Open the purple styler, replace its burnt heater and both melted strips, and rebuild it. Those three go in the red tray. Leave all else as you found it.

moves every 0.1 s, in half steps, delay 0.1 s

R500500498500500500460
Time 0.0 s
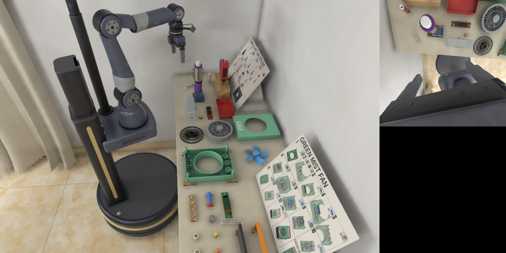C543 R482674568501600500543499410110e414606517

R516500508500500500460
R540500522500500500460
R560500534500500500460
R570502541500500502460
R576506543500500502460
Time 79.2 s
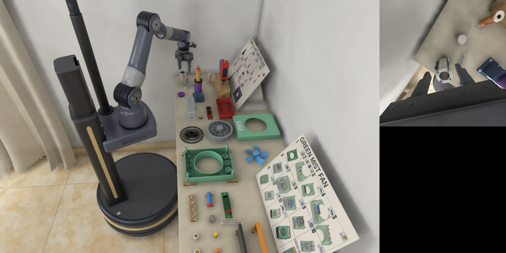C543 R487727628500600501584501446062e447625566

R518406460498512500500
R524414448498516500500
R530420442500520500500
R533426434500520500500
R533432430500520500500
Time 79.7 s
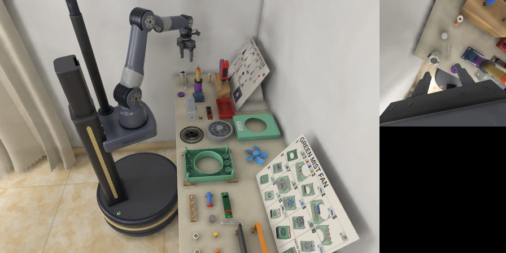C543 R492703617500600500576500435062e443617553

R535442426500520500500
R539448422500520500500
R541456416498518500500
R541466414498514500500
R535490428500510500500
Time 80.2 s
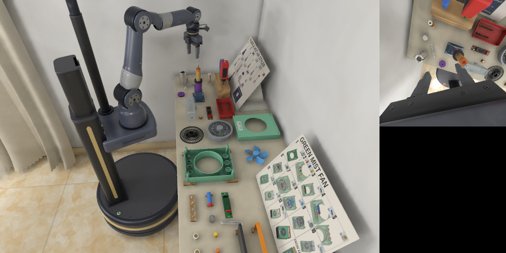C543 R503687596500600501562501422062e441612540

R526516448500508500500
R514538470
R506558486
R500568496
R498572498
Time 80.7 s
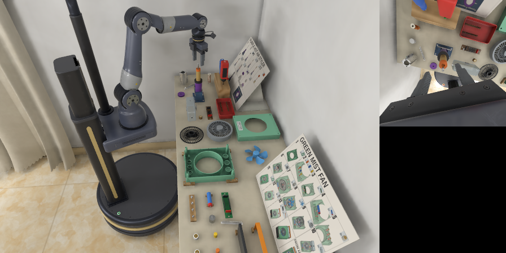C543 R509693584499600501558501418062e442612537

R498564498
R500550498
R500530500
R500514500
R498502498
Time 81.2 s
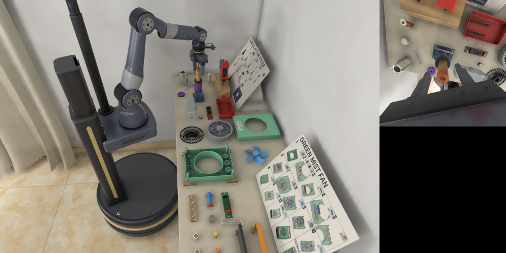C543 R509708584499600500558501418062e446614540

hold
hold
R500498498500500500460
R500498498500500500460
R500500498500500500460
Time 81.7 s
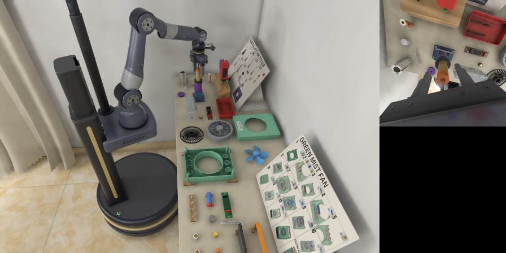C543 R509709584500600500558501418056e446614540

R500500498500500500468
hold
hold
hold
hold
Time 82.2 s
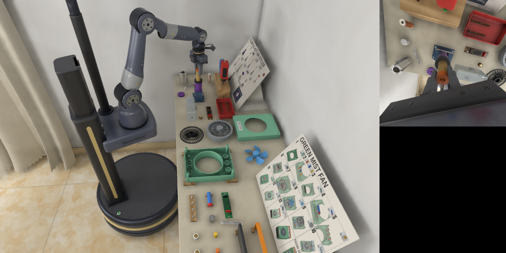C543 R509709584500600500558500418025e446614540

R498482500
R498452500
R500426498
R500414498
R500410498
